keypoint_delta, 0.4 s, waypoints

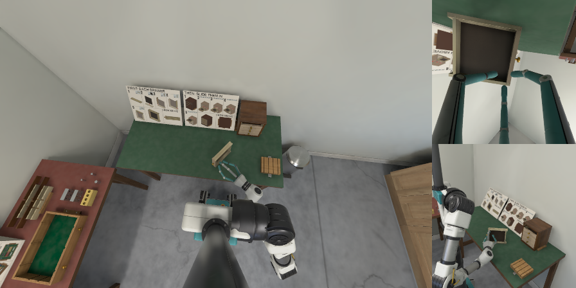R 34 1052 311, -71 7 70, -67 -34 -65, 36, tips 0 -25 199, 21 13 199, -21 13 199. Base. Camera 1182, 0 92 40, 100 0 0

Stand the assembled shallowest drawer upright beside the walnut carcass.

R487525481505505504497542490t500500500i499500500m500501500 B500500500
